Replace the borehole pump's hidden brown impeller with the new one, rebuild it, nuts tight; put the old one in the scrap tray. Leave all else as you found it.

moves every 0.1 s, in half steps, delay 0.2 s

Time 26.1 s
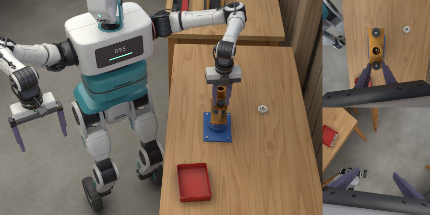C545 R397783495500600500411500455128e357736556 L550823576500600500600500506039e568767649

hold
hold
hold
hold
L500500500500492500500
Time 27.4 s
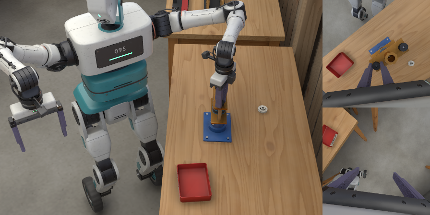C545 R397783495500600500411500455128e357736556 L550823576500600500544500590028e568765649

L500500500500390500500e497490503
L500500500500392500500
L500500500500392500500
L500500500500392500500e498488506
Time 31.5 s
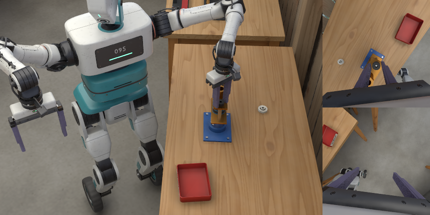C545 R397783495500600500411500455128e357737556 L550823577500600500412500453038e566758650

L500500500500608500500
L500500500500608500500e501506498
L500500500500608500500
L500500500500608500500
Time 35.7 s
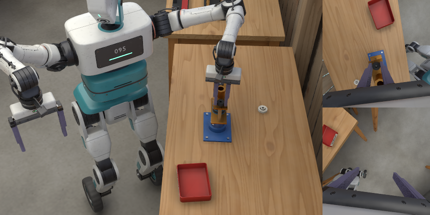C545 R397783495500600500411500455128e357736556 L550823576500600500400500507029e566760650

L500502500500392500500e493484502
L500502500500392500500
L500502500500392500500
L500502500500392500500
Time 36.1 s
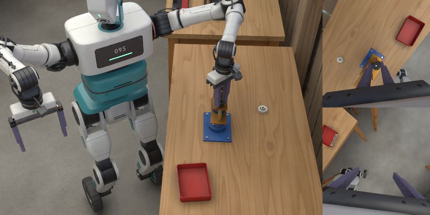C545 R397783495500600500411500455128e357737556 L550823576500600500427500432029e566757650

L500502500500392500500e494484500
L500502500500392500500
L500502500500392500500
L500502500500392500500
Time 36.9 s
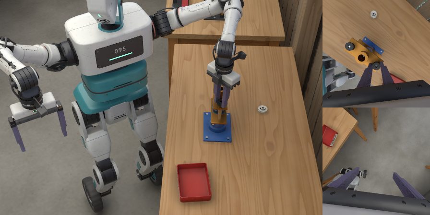C545 R397783495500600500411500455128e357736556 L550823576500600500573500432029e563751650

hold
hold
hold
L498500499500546500500
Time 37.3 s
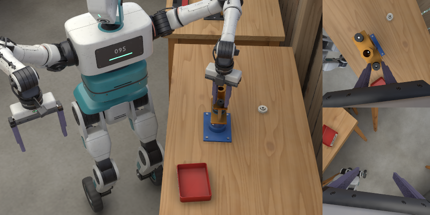C545 R397783495500600500411500455128e357737556 L550823577500600500589500455038e562750650

L500500500500592500500
L502500501500608500500
L500500500500608500500e504510500
L500500500500608500500
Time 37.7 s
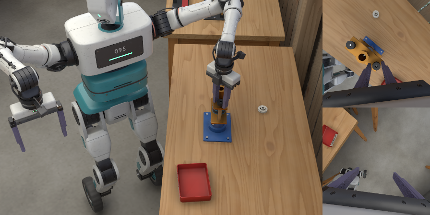C545 R397783495500600500411500455128e357737556 L550823577500600500562500421038e563752650

L500500500500608500500
L500500500500608500500
L500500500500608500500e504510500
L500500500500608500500
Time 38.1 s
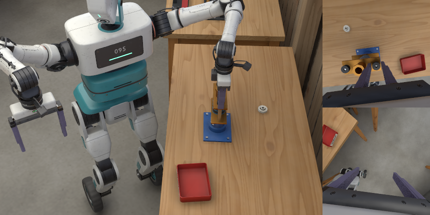C545 R397783495500600500411500455128e357737556 L550823577500600500484500401038e565755650

L500500500498608499500
L500500500500608500500
L500500500500608500500e503506499
L501500498500608500500
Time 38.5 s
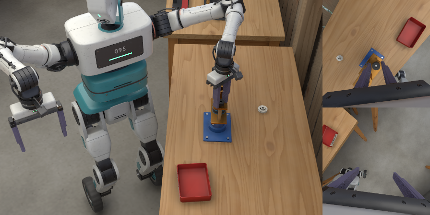C545 R397783495500600500411500455128e357736556 L550823577500600500417500444038e566758650

L500500500500608500500
L500502500500608500500
L500502500500608500500e502508501
L500500500500608500500
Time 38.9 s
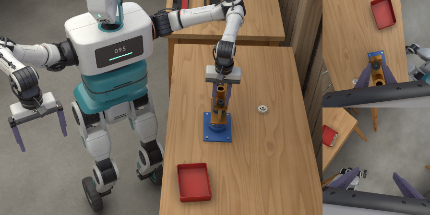C545 R397783495500600500411500455128e357736556 L550823576500600500403500523038e567760650

L500498500500608500500
L500500500500608500500
L500500500500608500500e502504501
L500500500500608500500
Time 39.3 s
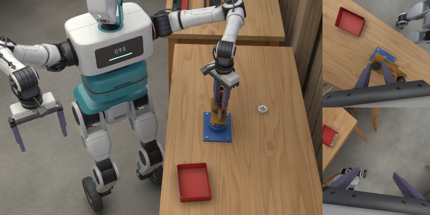C545 R396783495500600500411500455128e357737556 L550823576500600500450500587038e567762649

L500500500500608500500
L500502500500608500500
L500500500501608498500e501504498
L500500500501608498500
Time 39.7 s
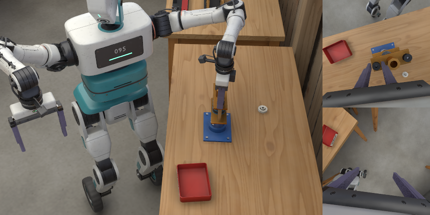C545 R397783495500600500411500455128e357737556 L550823576500600500530500595038e568764649

L498500499500610500500
L500500500500608500500
L502500501500600500500e501502498
L500500500500564500500
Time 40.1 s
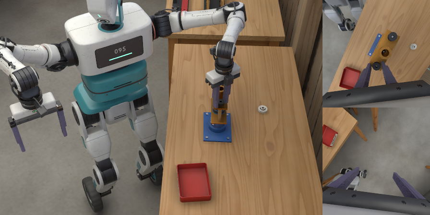C545 R396783495500600500411500455128e357737556 L550823576500600500590500543038e568766649

hold
hold
L499500502500500500462
hold
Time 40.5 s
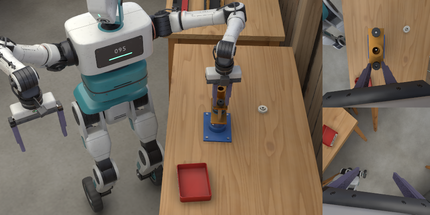C545 R397783495500600500411500455128e357736556 L550823576500600500600500506038e568767649

L500500500
hold
hold
hold
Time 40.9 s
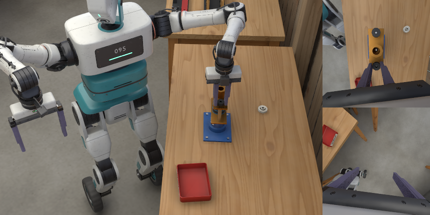C545 R397783495500600500411500455128e357736556 L550823577500600500600500506028e569767649

L500500500500498500500
L500496500500492500500
L500494500500478500500
L498492499500446500500
L498492499500414500500
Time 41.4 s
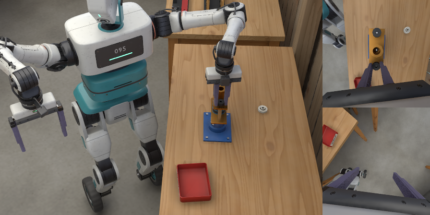C545 R397783495500600500411500455128e357736556 L550823577500600500599500510028e568767649

L500492500500400500500e496486500
L500492500500396500500e496484500
L500492500500394500500e497488501
L500494500500396500500e497490501
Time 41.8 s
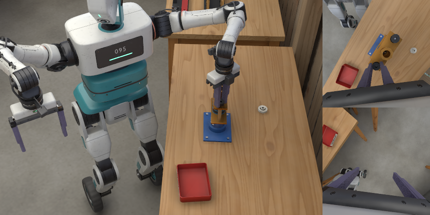C545 R397783495500600500411500455128e357737556 L550823577500600500573500568028e568765649

L500494500500396500500
L500494500500396500500
L500494500500396500500
L500494500500394500500e497486503
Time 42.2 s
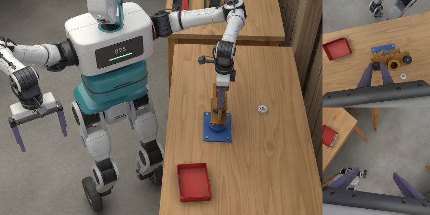C545 R397783495500600500411500455128e357737556 L550823576500600500503500600028e568764649

L500494500500394500500
L500494500500396500500
L500494500500396500500e496488505
L500494500500396500500
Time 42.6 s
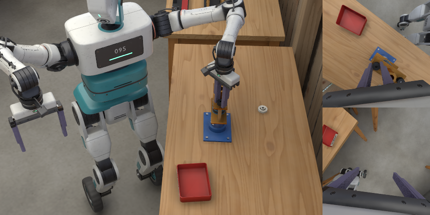C545 R397783495500600500411500455128e357736556 L550823576500600500431500572028e567762649

L500494500500396500500
L499494502498396499500e496486505
L499494502498396499500
L499494502500396500500
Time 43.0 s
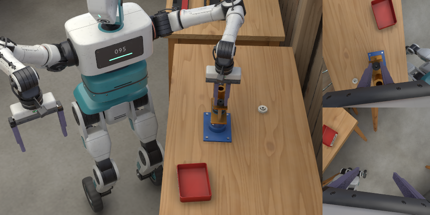C545 R397783495500600500411500455128e357737556 L550823576500600500400500502028e566760649

L499494502500396500500e496486500
L499494502500396500500
L499494502500396500500
L499494502500394500500e493484502
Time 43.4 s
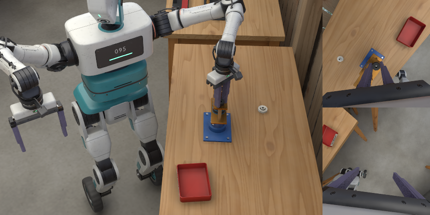C545 R397783495500600500411500455128e357736556 L550823576500600500428500430028e566757650

L497494501500394500500
L498494499500396500500
L500502500500396500500
L499502502500404500500e493484502
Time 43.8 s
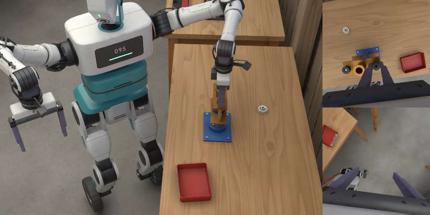C545 R396783495500600500411500455128e357736556 L550822576501600500500500400028e564754650

L499500502500440500500
L500500500
hold
hold
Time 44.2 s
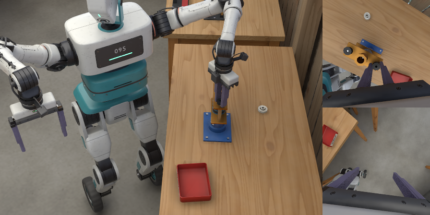C545 R396783495500600500411500455128e357736556 L550822577500600500553500415028e563751650

L500480500
L502458501500506500500
L509444504500518500500
L520446508500528500500
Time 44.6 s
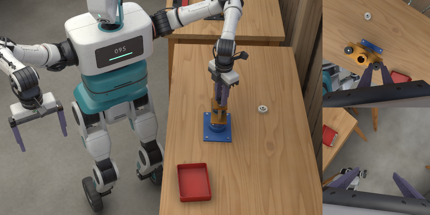C545 R397783495500600500411500455128e357736556 L550819576500600500553500415028e563751650

L540470514500534500500
L555498520500536500500
L556524520500536500500
L554538517501536498500
